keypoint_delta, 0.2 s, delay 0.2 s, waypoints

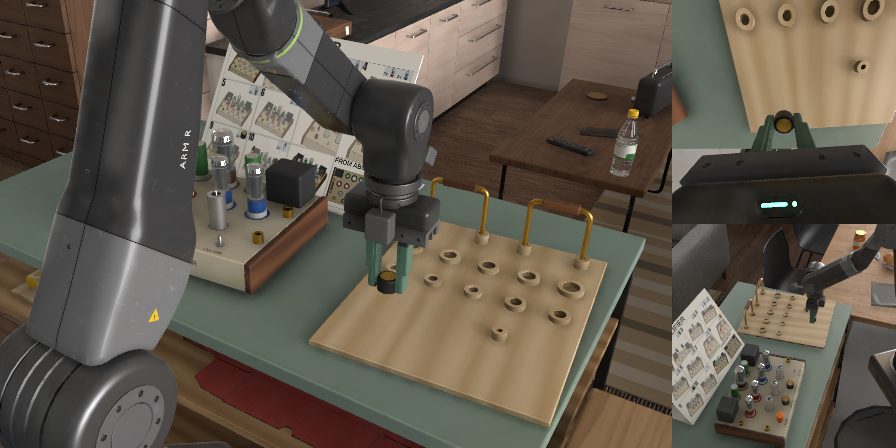R 71 517 766, 0 100 -1, 89 -1 -46, 27. Base. Camera 610, 0 49 87, 100 -1 0

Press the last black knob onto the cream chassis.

R420480549524500490476500514 B500500500
